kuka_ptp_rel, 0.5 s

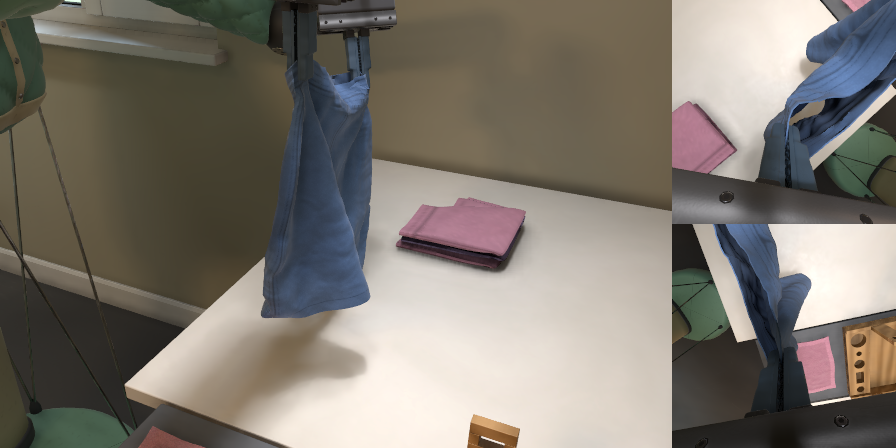R joints 90 38 -81 115 93 -99 -3, 674 -77 432, -1 -3 -100, 99 -17 0, 2. L joints 52 43 -45 122 72 -96 -1, 693 138 359, 19 -32 -93, -90 -44 -3, 2. Torso joints 780. Base. Camera 903 -763 622, -23 85 -47, 96 26 0

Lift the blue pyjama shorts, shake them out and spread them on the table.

R: PTP_REL {A1 -0.05, A2 0.60, A3 -0.30, A4 2.37, A5 0.13, A6 1.31, A7 1.89}
R: GRIP(5.5)
L: PTP_REL {A1 10.86, A2 1.17, A3 -8.38, A4 -2.21, A5 8.40, A6 -6.12, A7 -13.24}
L: GRIP(0.0)
